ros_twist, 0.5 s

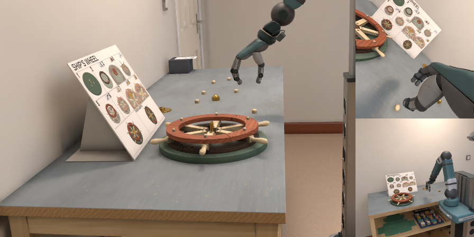R 80 -460 121, -1 0 -100, 2 -100 0, 45, tips 15 17 124, 24 77 126, 6 77 125. Base. Camera 1670 -349 417, -94 -22 -25, -20 98 -7

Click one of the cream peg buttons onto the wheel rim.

twist: {linear: {x: -0.063, y: 0.025, z: -0.108}, angular: {x: 0.01, y: -0.02, z: -0.17}}
gripper: {position: 0.045}
thumb: {thumb_x: 0.000, thumb_y: 0.000, thumb_z: 0.000}
index: {index_x: 0.000, index_y: 0.000, index_z: 0.000}
middle: {middle_x: 0.000, middle_y: 0.000, middle_z: 0.000}
cmd_vel: {linear: {x: 0.000, y: 0.000}, angular: {z: 0.000}}
